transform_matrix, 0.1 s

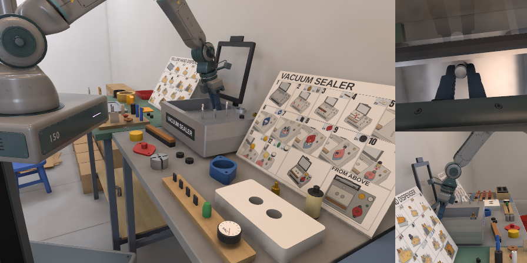R 521 450 96, 27 19 -94, 56 -83 -1, 16. Camera 560 -583 337, -10 94 -32, 99 12 3
matrix: 0.783 0.561 0.269 0.521 0.528 -0.828 0.189 0.450 0.328 -0.006 -0.945 0.096; gripper: 0.016

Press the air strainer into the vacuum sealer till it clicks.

matrix: 0.783 0.561 0.269 0.521 0.529 -0.827 0.189 0.451 0.329 -0.006 -0.944 0.091; gripper: 0.000
